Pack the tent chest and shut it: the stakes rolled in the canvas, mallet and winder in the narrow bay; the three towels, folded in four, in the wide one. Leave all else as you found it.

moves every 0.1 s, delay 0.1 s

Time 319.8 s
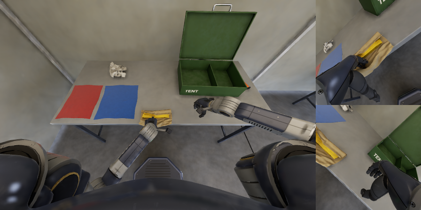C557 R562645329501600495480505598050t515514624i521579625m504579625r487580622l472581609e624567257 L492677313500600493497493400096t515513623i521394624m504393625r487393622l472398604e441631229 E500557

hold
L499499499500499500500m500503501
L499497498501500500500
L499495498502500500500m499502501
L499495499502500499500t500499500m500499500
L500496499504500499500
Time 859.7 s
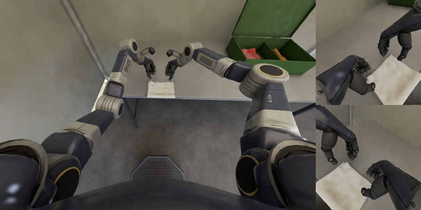C557 R516624384476595481473513596044t515517625i521577626m504577626r487577622l473579610e586562309 L487622385523594476467484407043t515482624i521424625m504424625r487424622l472421609e447599304 E500557

R489500479514500498500t500499500i500501500r500501500l500501500e515483493 L485492482511499502500
R489500478515501498500e512484493 L485492480511499502500
R490500477515501498500t501498500i500501500m500501500r500501500l500501500e508490495 L485492479510499502500
R490500477514500499500e508499495 L485494479510499502500
R492501478514501499500i500501500m500502500r500501500l500501500e509511495 L485495480510499501500r500501500l500501500
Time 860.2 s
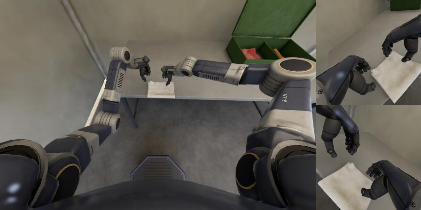C557 R511624374479598508474487596047t515516625i521578626m504578626r487578622l472580610e593555305 L479618375519598497470503405043t515482624i521424625m504424625r487424622l472421609e442613292 E500557

R493502479514501499500t500499500 L485496480509498501500t500495500i500502500m500501500
R493503479514501498500t500499500i500502500r500502500l500502500 L485497479508498501500t500499500i500501500
R494504479514502498500t500499500 L484497478508498501500t500495500i500502500
R494505478514502498500t500498500i500502500m500502500r500502500l500502500 L484498476508498501500t500501500m500501500r500501500l501501500
R495507478514502498500e501536490 L484498476508498501500t500497500
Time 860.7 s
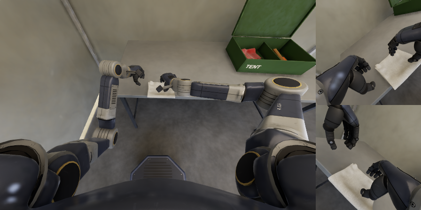C557 R507626363483593534476463590050t515514625i521580626m504580626r487580622l472582610e597572300 L470616365517597514474518405038t515478624i521426625m504425625r487425622l472422609e439623278 E500557

R495508478514502499500t500498500i500502500r500502500l500502500e499533490 L484498476507497501500t500502500m500501500l500502500
R496509481513502499500 L484498475507497501500t500497500i500501500l500501500
R497509484512502499500t500498500i500502500m500502500r500502500l500502500 L484499476507497501500t500501500m500501500r500501500l500501500
R497508488510501500500 L486499477506498501500t500497500
R497508492508500501500t500498500i500502500r500502500 L487500478506498501500t500501500i500499500m500499500
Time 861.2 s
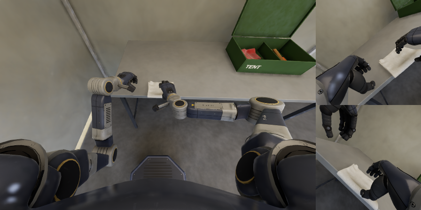C557 R505631355485582555479443580055t515512625i521582626m504582626r487583622l472585610e596588295 L462615353514595528478531407036t515478624i521427625m504426625r487426622l472424609e441630261 E500557

R498509495507500501500 L487500478506498501500t500501500i500500501m500501500
R498509496506500501500t500498500m500501500l500501500 L487501477506497500500t500501500i500499500m500499500l500501500
R499509497505500502500 L486501477507497500500t500501500i500501500m500501500
R499509497504500502500i500501500m500502500r500501500l500501500 L486501477507498501500
R499509497504500501500t500499500e496507497 L487500477506498501500
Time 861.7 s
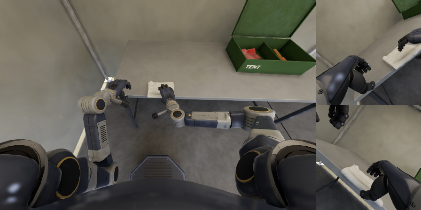C557 R505635354483576563480435574058t515510625i521583626m504583626r487584622l472587610e595595291 L455616342512591540482541411037t515479624i521427625m504426625r487426622l472425609e444633245 E500557

R499510497504500501500t500499500i500502500r500502500l500501500e496506498 L488501478505497501500i500499500m500499500r500501500
R498509498504500501500 L490501481505498501500t500496500i500501500m500501500
R499509498504500501500 L491501484504499500500t500501500i500499500m500499500
R499508498503500501500 L493500488503499500500t500495499i500503500m500501500
R499508499503500500500 L496500492t500502500i500500501
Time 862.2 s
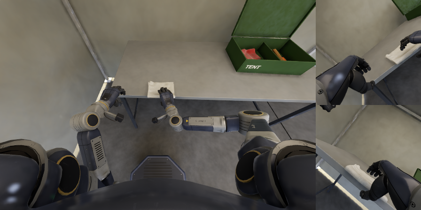C557 R504641353481571568482429568061t515509625i521585626m504585626r487586622l472588610e593600289 L449616332509587549485550415035t515477624i521427625m504426625r487427622l472425609e453631226 E500557

R498508502503500500500
R498508505503500501500 L499500499500499500500i500499500
R499506507503500501500
R499504509
R500501510
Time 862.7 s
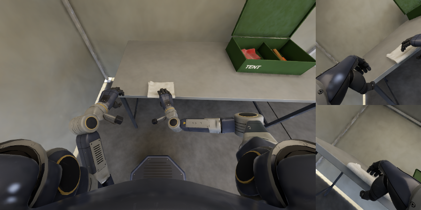C557 R503644357481567572482426565061t515509625i521585626m504585626r487586622l472588610e590602289 L449616331509587549485550415036t515479624i521428625m504427625r487427622l472425609e453630224 E500557

R500499511
R500499511
R501499509i500499500r500499500
R500498505
R500497502t500502500i500497500m500498500r500497500l500497500
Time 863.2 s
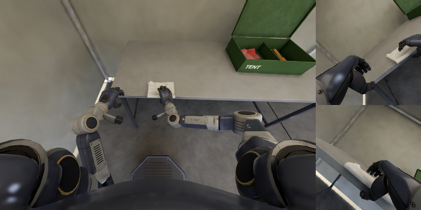C557 R503644362481567572482426565061t515509625i521585626m504585626r487585622l472588610e589601291 L449616331509587549485550415036t515479624i521428625m504427625r488427622l472425609e453630224 E500557

R501495500t500504500i500499500
R501493499t500503500i500498500m500496500r500497500l500499500e502495503
R501492498t500503500m500498500r500497500l500498499
R500493497t500509499i500494499m500497499r500494500l500495500
R500496498t500502500i500499500
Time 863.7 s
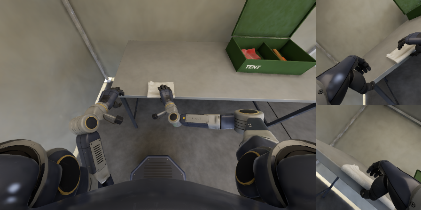C557 R504641362481567572482426565054t515512625i521582626m504581626r487581622l472584609e590600291 L449616331509587549485550415036t515479624i521428625m504427625r487427622l472425609e453630224 E500557

Rt500509499i500495499m500496499r500495500l500495500
Rt500496500i500501500m500500501r500503500l500502500
hold
Rm500502500
Rt500498500
hold
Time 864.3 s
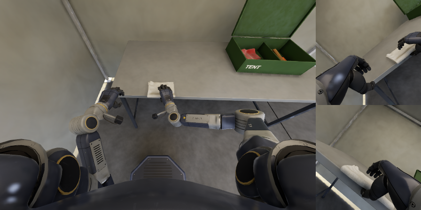C557 R504641362481567572482426565051t515514624i521580625m504580625r487581622l472583610e590600291 L449616331509587549485550415036t515479624i521428625m504427625r488427622l472425609e453630224 E500557

L500500499
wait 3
R500499499t500503500i500499500r500494500l500495500
R500498498t500508500i500496500m500498500
Rt500501500i500499500m500500501
R500498498499500500500t500506500i500496500m500498500r500497500l500497500
R501497498t500502500m500497500
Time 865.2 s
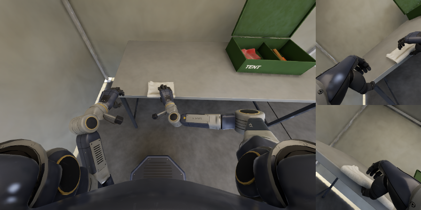C557 R504641361481567571482426565046t515518624i521578625m504580625r487575622l472578609e591600291 L449616331509587549485550415036t515479624i521428625m504427625r488427622l472425609e453630224 E500557

R501497498t500504500i500495500m500495500r500496500l500496500
R501499498t500503500i500495500m500495500
R501499498499500499500t500504500m500495500r500495500l500496500
R500499498i500496500m500495500l501496500
R500499498499500500500t500504500i500496500m500495500r500495500l501495500
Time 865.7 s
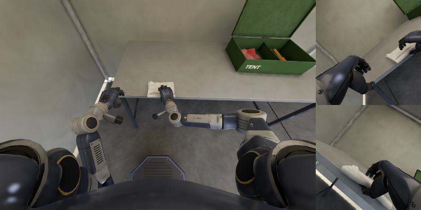C557 R504640360481569570482427566034t515523624i521572625m504573625r487570622l472573610e591599291 L449616331509587549485550415036t515479624i521428625m504427625r487427622l472425609e453630224 E500557

Rt500504500i500496500m500495500r500496500l500495500
R501500499t500504500i500496500m500495500r500495500l500495500
R501500499t500504500i500496500m500495500r500496500l500496500
R501500498t500504500i500496500m500495500r500495500l500495500
Rt500504500i500496500m500495500
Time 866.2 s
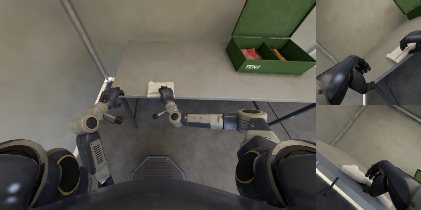C557 R504640360481569570482428567022t515528624i521565625m504565625r487563622l473565610e592599291 L449616331509587549485550415036t515479624i521428625m504427625r487427622l472425609e453630224 E500557

R500500498t500504500i500496500m500495500r500495500l500495500
R500501499499500500500t500504500i500495500m500495500
R500502499t500504500i500495500m500495500r500495500l500494500
R501501499t499505500i500495500m500495500r500494500l500494500
Rt499505500i500495500m500495500r500494500l500494500
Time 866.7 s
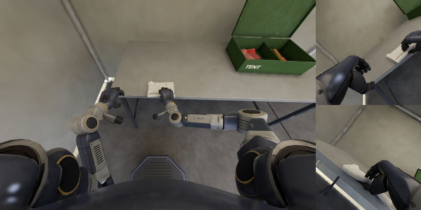C557 R505641360481570569482428567008t515534625i521558625m504557626r487555622l472557610e592599290 L449616331509587549485550415036t515479624i521428625m504427625r487427622l472425609e453630224 E500557

R500500499t500505500i500495500m500495500r500494500l500494500
Rt500506500i500494500m500494500r500494500l500494500
R500500499t500507499i500494499m500493499
R500500499t500508500i500493499m500493499
Rt500508498i500495498m500497498
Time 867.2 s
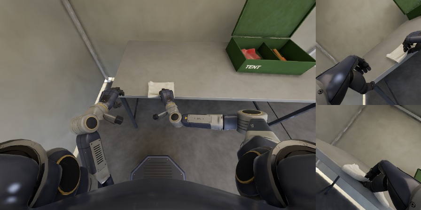C557 R505641360481570569482428567001t515537626i522554626m504552627r487548622l472549610e592599290 L449616331509587549485550415036t515479624i521428625m504427625r487427622l472425609e453630224 E500557

R500500499t501516495i499491497m501494497
Rt502525491i498486495m501491496
Rt502527489i498484494m501490495
hold
hold
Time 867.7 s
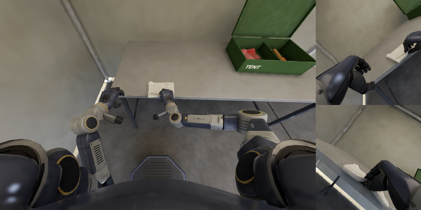C557 R505641360481570569482428567000t515537626i522553626m503552627r487548622l472549610e592599290 L449616331509587549485550415036t515479624i521428625m504427625r487427622l472425609e453630224 E500557

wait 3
R500500500
hold
hold
Rt501523492i498488495m501491496
Rt501519493i498490496m501492496
Rt501521492i498488495
Rt501519493i499489496
Rt501517495i500490497m501493497
hold
Rt501518494
R500497500t501520493i498489496m501492496
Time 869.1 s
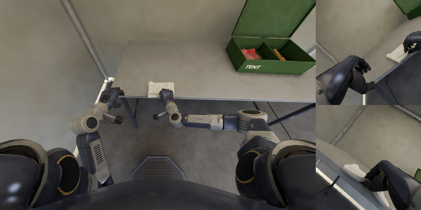C557 R505641360481570569482428567001t515537626i522553626m504552627r487548622l472549610e592599291 L449616332509587549485550415036t515479624i521428625m504427625r488427622l472425609e453630224 E500557

R500493500499500500500t501523492i498488496
R500490501498500500500m500491496
R500488502497500500500t501517495i500491497m500493497
R500486502496500500500t501517495e503488507
R500484503496500500500
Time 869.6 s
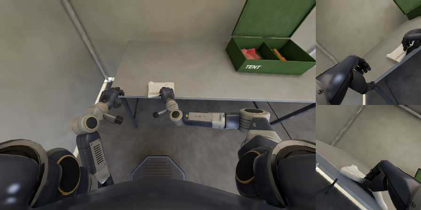C557 R505637361481572566482431570001t515536626i522551626m503552627r487548622l472549610e593596292 L449616331509587549485550415036t515479624i521428625m504427625r488427622l472425609e453630224 E500557

R500484503496500500500
R500485503495500500500
R500484504494500500500
R500484506494500500500
R501484507493500500500e501479511
